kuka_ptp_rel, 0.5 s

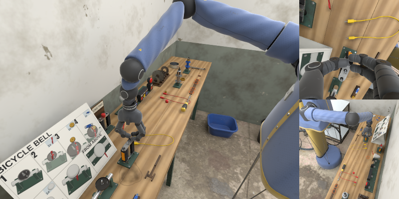R joints 107 7 -120 102 -59 11 -19, 699 96 113, 0 1 -100, -93 -37 0, 0, tips 0 -12 159, 15 7 158, -15 13 160. Torso joints 779. Base. Camera 333 610 736, 39 -75 -54, -88 -47 2

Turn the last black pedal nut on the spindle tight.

PTP_REL {A1 -0.38, A2 0.22, A3 0.57, A4 0.03, A5 -0.61, A6 -0.38, A7 4.20}
GRIP(4.1)
SET_thumb({thumb_x 0.0, thumb_y -7.8, thumb_z 3.3})
SET_index({index_x 0.0, index_y 4.1, index_z 0.9})
SET_middle({middle_x 0.0, middle_y 7.8, middle_z 2.9})
